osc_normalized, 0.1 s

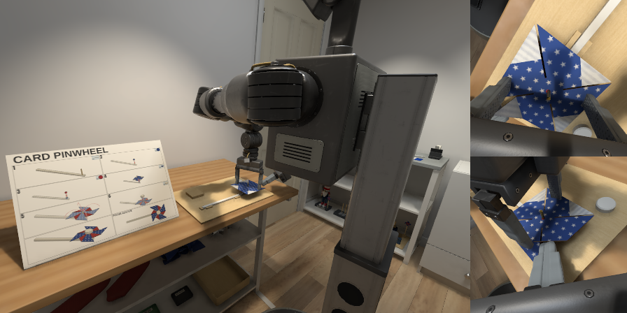R 341 -158 58, 54 62 -57, 75 -66 0, 0. L 388 -102 54, 0 1 -100, 96 26 0, 100. Base. Camera -168 638 458, 63 -72 -29, -74 -67 5

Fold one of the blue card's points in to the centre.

[0.043, 0.034, 0.011, 0.000, 0.000, 0.000, 1.00, 0.000, 0.000, 0.000, 0.000, 0.000, 0.000, -0.82, 0.000, 0.000, 0.000]
